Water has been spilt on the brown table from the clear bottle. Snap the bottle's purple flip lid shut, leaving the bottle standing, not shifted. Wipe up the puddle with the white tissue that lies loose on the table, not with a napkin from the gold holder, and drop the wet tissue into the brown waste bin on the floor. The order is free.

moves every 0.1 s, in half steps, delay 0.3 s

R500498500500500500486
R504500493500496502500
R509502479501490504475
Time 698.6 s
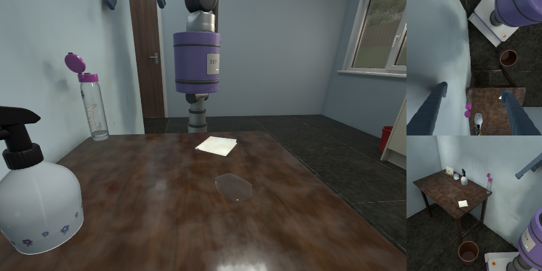C521 R434447485499590457600498493190e496273574

R515506463501482506500
R520512448501474510485
R523514436502468514500
R524514432500466515485
R521516431500466515500
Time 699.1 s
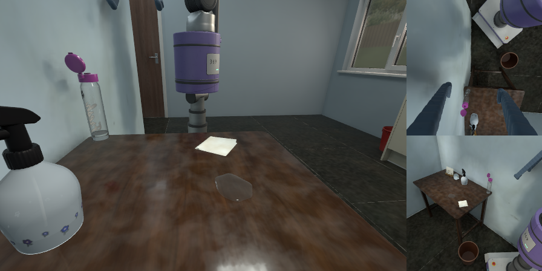C521 R437448479499591458600502503156e494273572

R517518436500468515486
R513516439498470515500
R510516442498472515500
R506516443498474515500
R502516444498476515500
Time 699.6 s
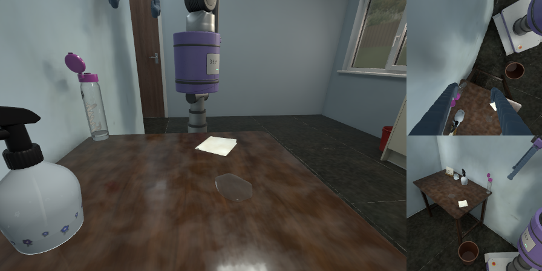C521 R442454461498592460593517534118e487274560

R497516447498476515500
R493516450498478515500
R488516452500480515500
R486516452500480516500
R484516453500480516500
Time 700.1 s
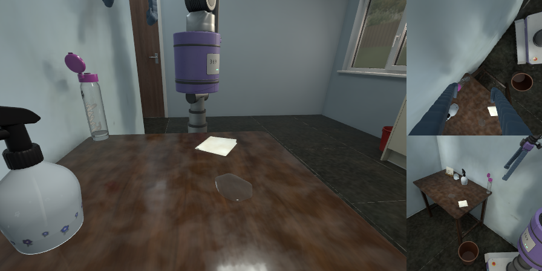C521 R442460446494591460578529555118e482277547

R480516454500482516500
R478516456500482516500
R478516456500482516500
R477516456500484516500
R475516459501484518500
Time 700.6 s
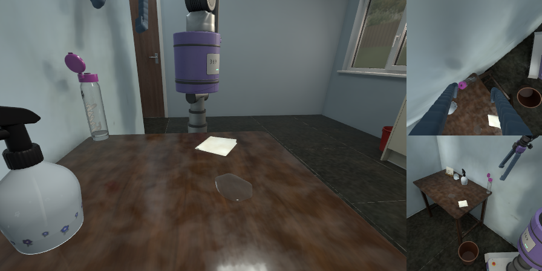C521 R437467433488591460561539569118e478282533

R475516459501484518500
R477516458501484518500
R479518458503484518500
R481518459503484518500
R483518459503484518500
